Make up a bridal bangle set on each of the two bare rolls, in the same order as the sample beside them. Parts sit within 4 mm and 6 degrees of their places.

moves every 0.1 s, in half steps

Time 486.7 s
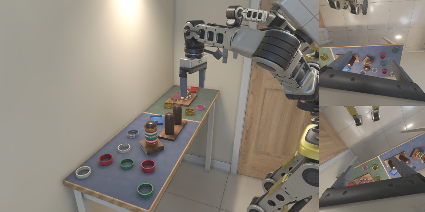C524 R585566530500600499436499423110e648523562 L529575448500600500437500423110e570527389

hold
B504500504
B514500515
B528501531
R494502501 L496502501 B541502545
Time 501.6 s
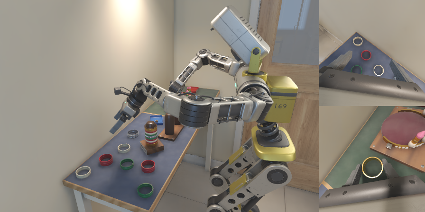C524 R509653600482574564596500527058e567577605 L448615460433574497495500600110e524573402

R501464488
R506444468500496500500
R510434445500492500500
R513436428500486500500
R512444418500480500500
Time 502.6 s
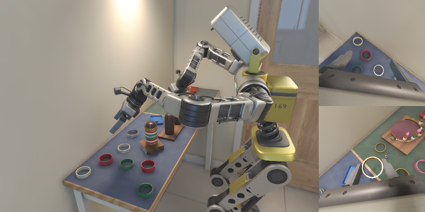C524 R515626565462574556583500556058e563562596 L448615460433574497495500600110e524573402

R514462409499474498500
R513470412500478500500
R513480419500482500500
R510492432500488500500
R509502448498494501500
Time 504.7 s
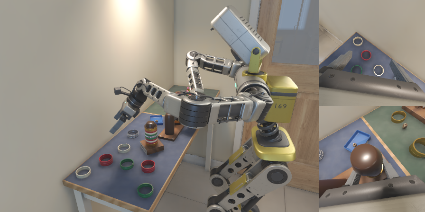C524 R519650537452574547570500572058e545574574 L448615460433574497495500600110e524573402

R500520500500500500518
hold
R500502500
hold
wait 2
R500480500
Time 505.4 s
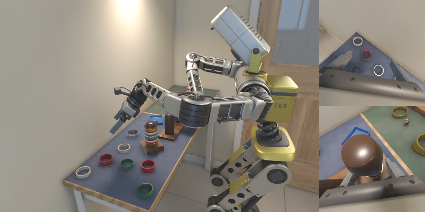C524 R519653537452574547570500572076e545576573 L448615460433574497495500600110e524573402

R500456500
R499428503500506500500
R496408509500512500500
R489400517500518500500e524442517
R482406530502524499500e526446516
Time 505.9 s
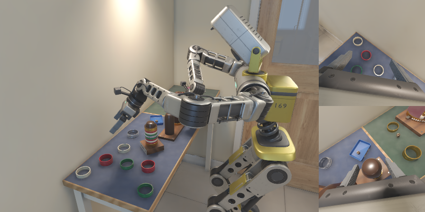C524 R518636538455574549574500567076e549564577 L448615460433574497495500600110e524573402

R471426544502526499500e529444512
R461450556500528500500e527456513
R452476569500532500500e516486519
R447500581500534500500e506510521
R454516589500534500500
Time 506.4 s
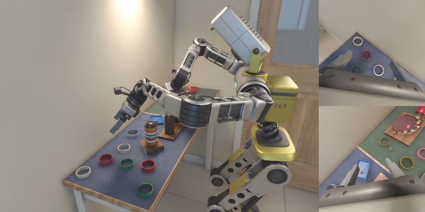C524 R507622555472575561591500542076e555557582 L448615460433574497495500600110e524573402

R469526592501532502500
R493536591501532502500
R513544590500530500500
R526552586500524500500
R530558581500520500500
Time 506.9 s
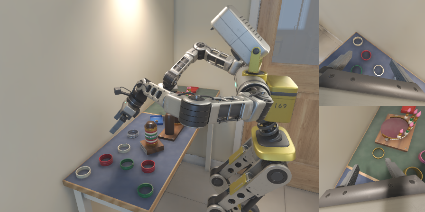C524 R506632580490575566599500515076e558565592 L448615460433574497495500600110e524573402

R523560576
R514560571501504502500
R507552557
R502540544500500500500
R499528530
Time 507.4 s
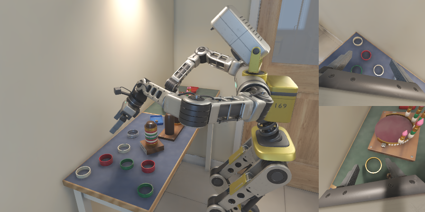C524 R510647597494574567600500509076e563573600 L448615460433574497495500600110e524573402

R498518517
R499508507
hold
hold
hold
hold
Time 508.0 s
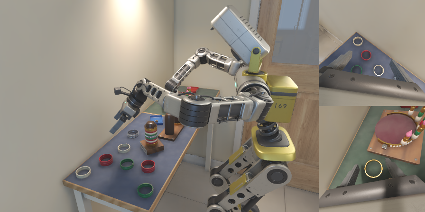C524 R510649600494574566600500510076e563574601 L448615460433574497495500600110e524573402

R499520498
R499540498e493530499
R500538500e497536504
R501522502e500530504
R500510500
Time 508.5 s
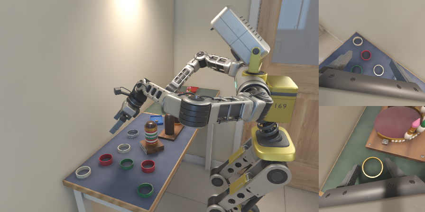C524 R509656600494574567600500510076e563580601 L448615460433574497495500600110e524573402

hold
hold
R500498500500500500480
hold
R500500500
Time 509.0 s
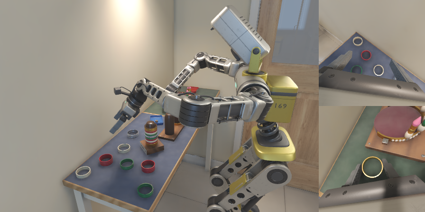C524 R509657600494574567600500510059e563581602 L448615460433574497495500600110e524573402

hold
hold
R500500500500500500497
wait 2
R498484492
R494466480500498500500
R487452453500494500500
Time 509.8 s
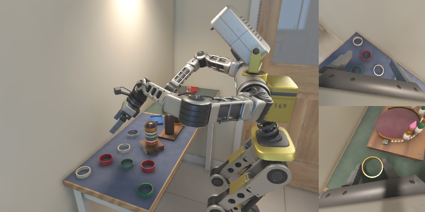C524 R509652597493574566599500511059e562579601 L448615460433574497495500600110e524573402

R481446429500490500500
R477446415500484500500
R477450411500476500500
R481454411500472500500e475470461
R485456409500468500500e476470458
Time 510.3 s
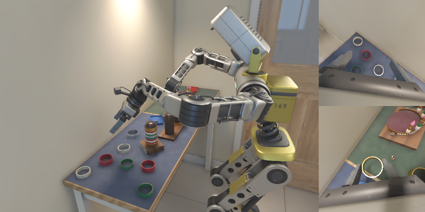C524 R503638573480574564595500530059e556572592 L448615460433574497495500600110e524573402

R488458407500466500500e481472463
R494460406500466500500e483474462
R499460406500466500500
R501462405500464500500
R501462405500464500500
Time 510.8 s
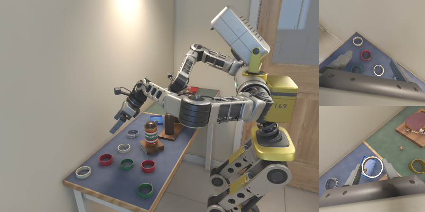C524 R502627547460574554580500560059e551565582 L448615460433574497495500600110e524573402

R505464405500466500500
R507466404500468500500
R509470403500470500500
R511476407500474500500e488482446
R510484414500480500500e489486447
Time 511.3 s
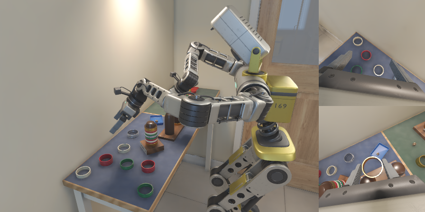C524 R504619522447574541561500580059e548560569 L448615460433574497495500600110e524573402

R513496428499486498500e488496450
R513506446500492500500e490502458
R509510466
R506510481
R503506492
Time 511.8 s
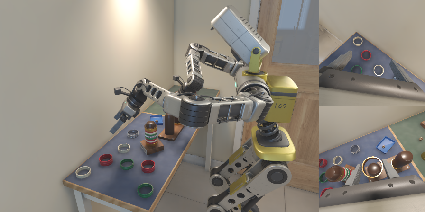C524 R507620511445574538557500583059e545560559 L448615460433574497495500600110e524573402

hold
hold
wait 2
R502520499
R501542497
R501562497
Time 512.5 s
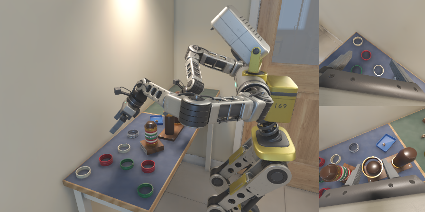C524 R507627510445574538557500582059e544563558 L448615460433574497495500600110e524573402

R500576500
R500586500
R500588500
R500580500497500499497
R502566499
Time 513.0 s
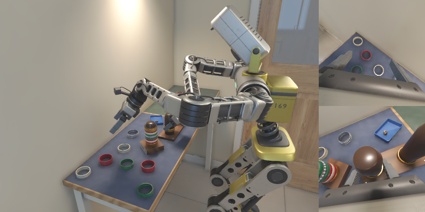C524 R507647510445574538557500582059e541575554 L448615460433574497495500600110e524573402

R502542499
R500520500500498500517
R500506500
R500502500
hold
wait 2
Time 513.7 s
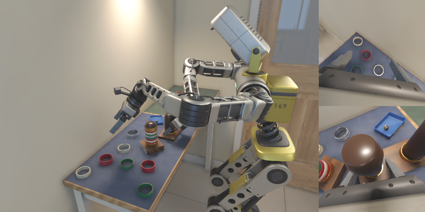C524 R507653510445574537556500583076e540579553 L448615460433574497495500600110e524573402

R511486495 L495512498500502500466
R521468489e503476492 L487528496500506500500
R536446482 L475548490500514500500
R545426479502496499500 L465564489500522500500
R548414489502492499500 L462574488500526500500
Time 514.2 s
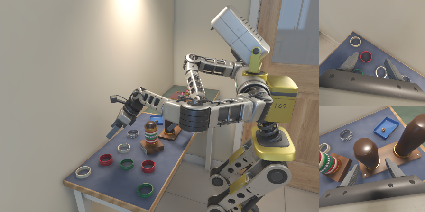C524 R514642507444575537555500584076e541572552 L443625459433575503505500600076e524578401

R544412507500490500500 L464574487500528500500
R534418532500490500500 L468570490501524502500
R522428552500488500500 L474562493501518502500
R508442572500486500500 L482552496500512500500
R496454588502486499500 L487540496
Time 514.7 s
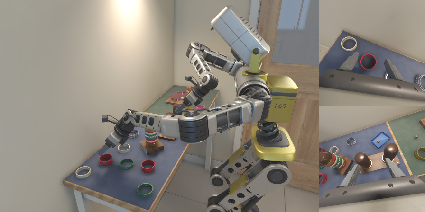C524 R522621517440574530545500589076e548559569 L435643456435574516524500597076e523586401

R486466595502484499500 L491528496
R480478596500484500500e572496618 L495518498
R476488598500484500500e581508614
R474490599500484500500e588520605
R472492600500484500500
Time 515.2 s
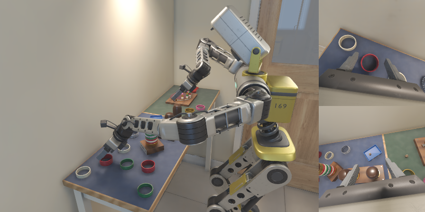C524 R517615543436575520531500595076e568560600 L433647456435574516525500597076e522588402

R472494600500484500500 L500500500
R474494599502484499500
R475494600502484499500
R477496600500484500500
R480496600500486500500e581530530
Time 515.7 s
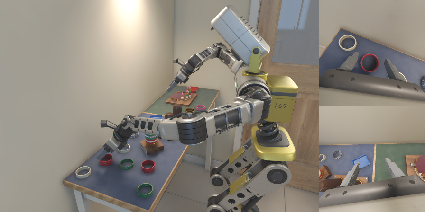C524 R510614570434575510516501599076e594571618 L433647456435574516525500597076e522588402

R481496602503488501500e569524521
R482494601503488501500e559522515
R484496600500488500500
R484496600500492500500
R489498596
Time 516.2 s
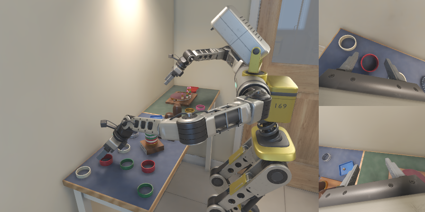C524 R505613597433574504506501600076e608577621 L433647456435574516525500597076e522588402

R491498588
R494498571
R496500554
R499500537
R499500525
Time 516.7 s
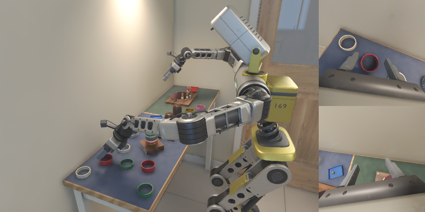C524 R503612614433574504506500600076e611579622 L433647456435574516525500597076e522588402

R499500512
hold
hold
R500500500500498500500
R500500500
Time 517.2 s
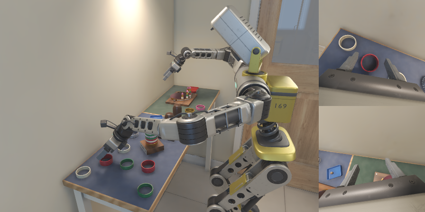C524 R503612617433574503505500600076e611579622 L433647456435574516525500597076e522588402

L500510500
L502526499
L504532498
L502524499
L500512500
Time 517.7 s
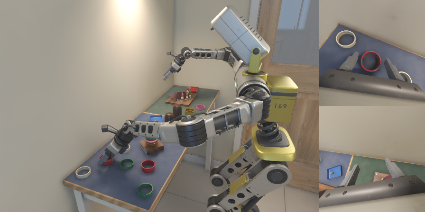C524 R503612617433574503505500600076e611579622 L434653456435574516525500597076e522590402

hold
hold
L500500500500500500480
hold
hold
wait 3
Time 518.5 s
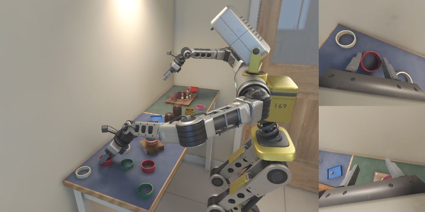C524 R503612617433574503505500600076e611579622 L434653456435574516525500597058e522590402

L505482502
L514460509e504476491
L530436523
L546426537
L554422549
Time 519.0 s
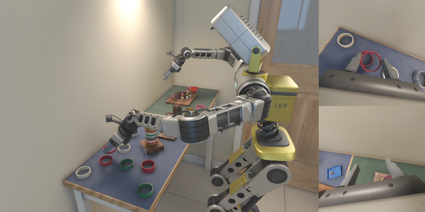C524 R503612617433574503505500600076e611579622 L440641460435574516525500597058e524585400

L557426558
L553434572
L548442581e483468536
L551452586e480466544
L557458585
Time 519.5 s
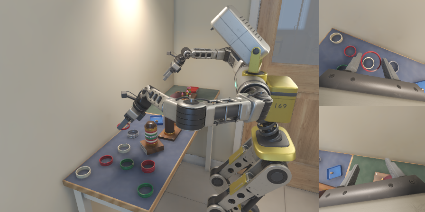C524 R503613617433574503505500600076e611579622 L454623480435574516525500597058e521576406

L569466577
L581474566
L592482556
L598486551
L602492544
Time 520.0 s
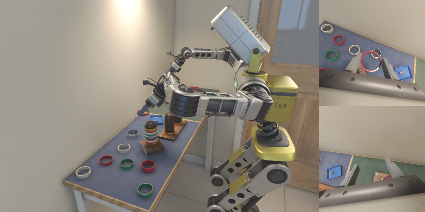C524 R503612617433574503505500600076e611579622 L477616497435574516524500597058e517571417

L602498540e492478542
L596504538e492480549
L588510536e491484552
L572514531e491496552
L553518524e492500542
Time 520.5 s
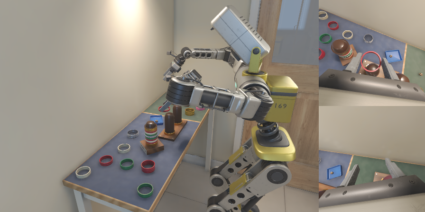C524 R503612617433574503505500600076e611579622 L502618507435574516524500597058e515567430

L533518517e495502530
L516516510e496506518
L507508505
hold
L500500500
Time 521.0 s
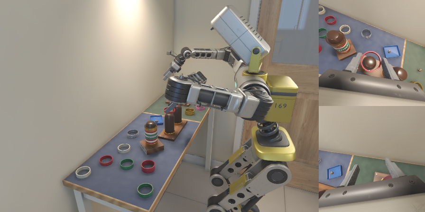C524 R503612617433574503505500600076e611579622 L507621510435574516524500597058e514568435

hold
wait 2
L500520500
L499540498
L501558497
L502568499
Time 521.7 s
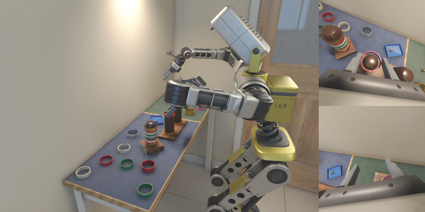C524 R503612617433574503505500600076e611579622 L506626510435574516524500597058e513572436

L500576500
L500576500
L501568502
L500556500
L500538500
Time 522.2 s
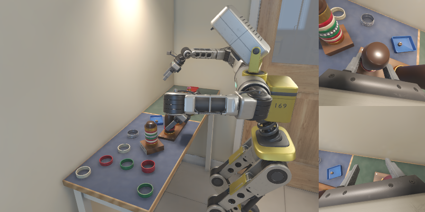C524 R503612617433574503505500600076e611579622 L506647510435574516524500597058e512583439

L500520500500502500518
hold
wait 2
L500500500
hold
hold
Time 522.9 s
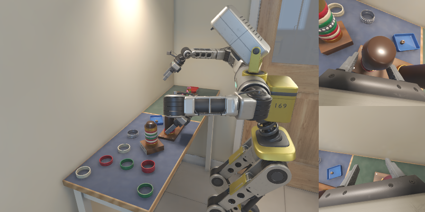C524 R503612617433574503505500600076e611579622 L506650510435574517525500597076e512585439

L512486496
L526466493
L539440489
L545422483
L532414479500502500500
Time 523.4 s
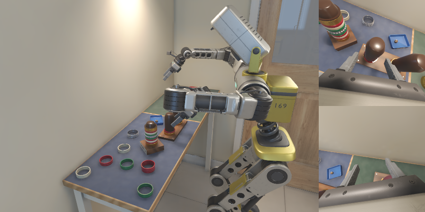C524 R503612617433574503505500600076e611579622 L515636507435574517526500597076e512578439

L509416473500504500500
L481422463499506498500
L457432452499506498500
L443450437500506500500
L438466424501508502500
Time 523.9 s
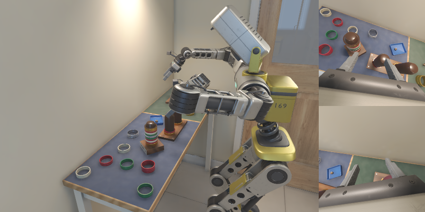C524 R503612617433574503505500600076e611579622 L506618493437575521531500595076e518569417

L438480415500508500500
L439490412500508500500
L442502409500508500500e577526391
L449514405500506500500
L463528406501506502500
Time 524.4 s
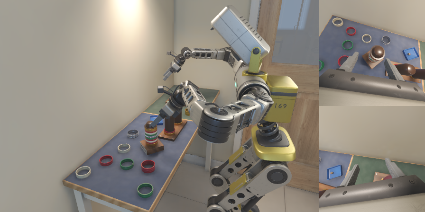C524 R503612617433574503505500600076e611579622 L491618469439575526538499593076e536576386

L474544410498506501500
L479562419498504501500
L477576429500504500500
L476580440
L474576450
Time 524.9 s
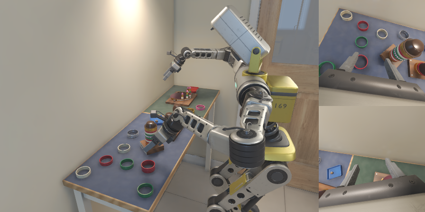C524 R503612617433574503505500600076e611579622 L485636449440575528541499591076e554586373

L478564462
L483550471
L488534481
L493522490
hold
